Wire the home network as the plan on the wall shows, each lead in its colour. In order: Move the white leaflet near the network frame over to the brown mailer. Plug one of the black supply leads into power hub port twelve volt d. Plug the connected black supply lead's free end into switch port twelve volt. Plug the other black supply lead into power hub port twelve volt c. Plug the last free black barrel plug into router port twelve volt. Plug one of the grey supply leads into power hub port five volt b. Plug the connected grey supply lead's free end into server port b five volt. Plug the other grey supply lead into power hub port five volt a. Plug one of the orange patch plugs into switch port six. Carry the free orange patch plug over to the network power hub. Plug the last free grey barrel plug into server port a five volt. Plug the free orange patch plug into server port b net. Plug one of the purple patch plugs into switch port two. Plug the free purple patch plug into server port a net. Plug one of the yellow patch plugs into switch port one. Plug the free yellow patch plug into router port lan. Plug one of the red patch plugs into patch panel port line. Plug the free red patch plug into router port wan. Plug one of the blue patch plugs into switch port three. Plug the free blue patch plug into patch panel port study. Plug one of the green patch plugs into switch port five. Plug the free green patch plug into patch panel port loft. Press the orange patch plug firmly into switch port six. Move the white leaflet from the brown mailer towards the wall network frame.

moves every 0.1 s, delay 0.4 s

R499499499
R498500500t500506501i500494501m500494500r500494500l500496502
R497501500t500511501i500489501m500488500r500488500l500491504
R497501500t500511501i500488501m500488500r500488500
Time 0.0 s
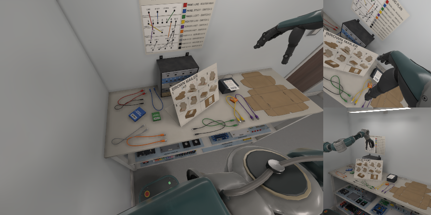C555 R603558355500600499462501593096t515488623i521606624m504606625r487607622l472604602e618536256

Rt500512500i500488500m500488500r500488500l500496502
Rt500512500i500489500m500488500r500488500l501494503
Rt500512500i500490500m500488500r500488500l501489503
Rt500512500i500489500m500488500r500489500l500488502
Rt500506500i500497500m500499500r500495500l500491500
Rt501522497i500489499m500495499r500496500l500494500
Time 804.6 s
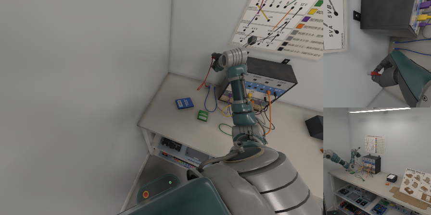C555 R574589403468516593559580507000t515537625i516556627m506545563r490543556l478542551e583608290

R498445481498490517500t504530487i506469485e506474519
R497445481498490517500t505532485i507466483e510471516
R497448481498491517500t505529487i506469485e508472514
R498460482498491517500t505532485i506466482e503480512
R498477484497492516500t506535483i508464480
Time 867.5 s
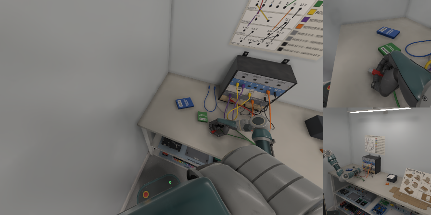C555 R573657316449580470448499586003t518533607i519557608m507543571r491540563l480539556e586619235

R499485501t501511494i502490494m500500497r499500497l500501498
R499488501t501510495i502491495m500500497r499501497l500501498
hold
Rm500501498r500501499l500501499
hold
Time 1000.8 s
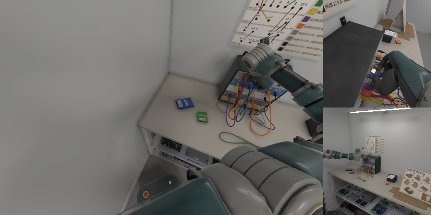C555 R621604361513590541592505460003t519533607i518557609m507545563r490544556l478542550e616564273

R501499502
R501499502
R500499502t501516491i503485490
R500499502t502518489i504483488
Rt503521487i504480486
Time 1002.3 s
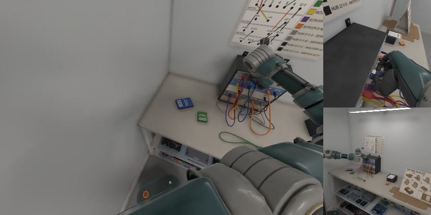C555 R621604363512590542593505464003t517534607i519557609m507545563r490544556l478542550e616564273

R498500497
R498500496
Rt503524483i505477482
Rt502520487i504480486m500501499r500500499
Rt501516491i503484490m500501498r499501498l500501499
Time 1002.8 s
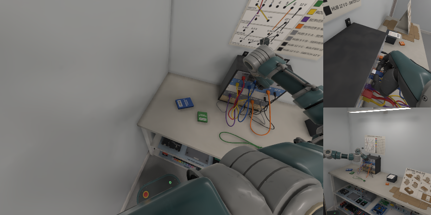C555 R621604363512590543593505464003t518534607i518557609m507545563r490544556l478542550e616564273

Rt501513493i502487492
Rm499500500r500500499
Rm500500501r500499501l501499501
hold
R499498498
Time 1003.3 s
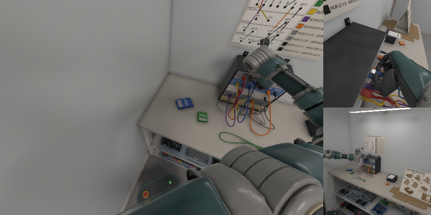C555 R621604362512590542593505464003t519534607i519557609m507545562r490544555l478542550e616565272

hold
hold
hold
R498499495t502511494
R495498490t502511495i499488492
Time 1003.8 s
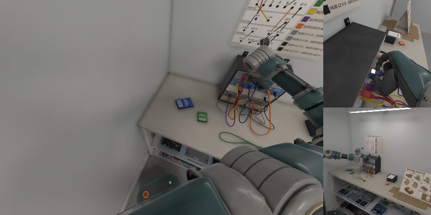C555 R621604362512590542593505464003t518534606i521557609m507546562r490543556l478542550e616565272

R493498484t502510495
R491497481i499489493
R490499477500496502500t502510495
R488499475501492503500i502490494
R485499470501487505500e500525461
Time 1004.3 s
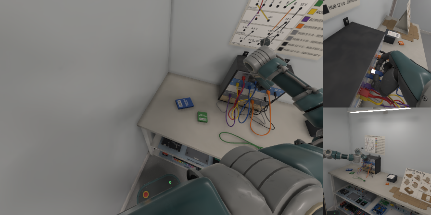C555 R620604360512590542593505464003t518534607i521557609m507546562r490543556l478542550e616566271

R482499466502484507500e497526455
R481499463502483508500
R480501464502483507500t501510495
R480504467502482507500t501512494i501488493
R479507470502482507500t501510495i501490494
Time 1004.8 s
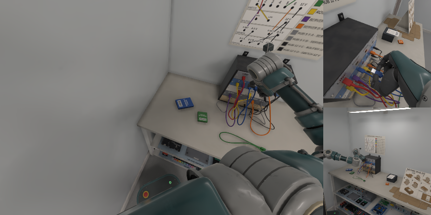C555 R614603349504590544596509474003t519533607i519557609m507546562r490543556l478542550e616575259

R478511472501482506500e484516457
R477515475500481504500e481518462
R477520478499481502500e477523467
R476524481499481501500e473527472
R475527484499481500500e473524475
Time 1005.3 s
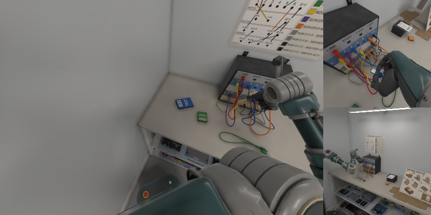C555 R603604332478587545597522505003t519533607i518557609m507546562r490543556l478542550e610589236

R475528486499480499500e477515475
R477528489499480499500
R479528492500481499500t500511495e482508482
R480532495502484497500e474518484
R479535498505487494500t500510495e471519483
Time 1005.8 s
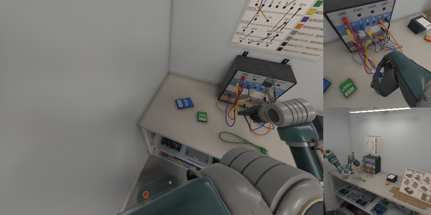C555 R591615321461586534590526536004t519533607i518557609m507546562r490543556l478542550e598600219

R479537501506489492500t501512494i502489493
R481536505507490492500t501514493i503487492
R484535507508491491500t501516492i503485491
R485534508509491491500t502517490i504484489
R488530506506493494500t502519489i504482488e490502494
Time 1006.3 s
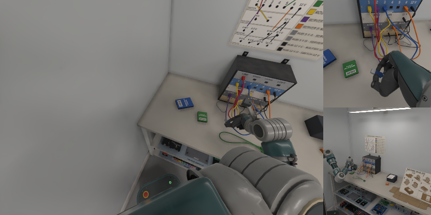C555 R580630317457587524576521562004t518533607i518557609m507546562r490543556l478542550e587606210

R493525504503496497500t502520488i504481487e497500498
R497520501e498501499
R499517500t501516491i503485490e495504499
R499513500t501511494i502489493r500501499e496503500
R499510500t501510495i502490494e497502501
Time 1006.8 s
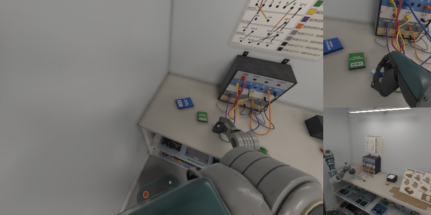C555 R573648320465589529566502575003t518533607i518557609m507546562r490543556l478542550e577611205

R499506501e499501501
R499505500e500501501
Re500501500
hold
Rt502511494i501488493r500499500
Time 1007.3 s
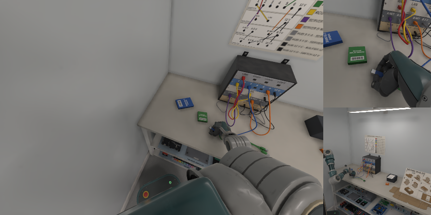C555 R572656321465589529565501576003t518533607i519557609m507546562r490544555l478542550e575612204

Rt502509495i500490494
Rt500509495
hold
R499501501t501510495i501489493
R499502502t502513494i503486492m500499501
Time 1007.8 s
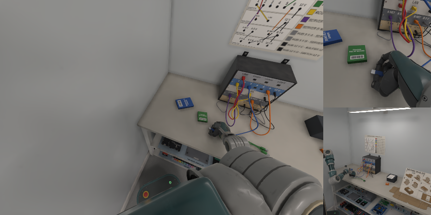C555 R572657321465589529565501576003t518534606i523557609m507546562r490544555l478542550e574612205

Rt502515492i503484490
Rt502517491i503483489
Rt503519489i504482488
Ri504481487
hold
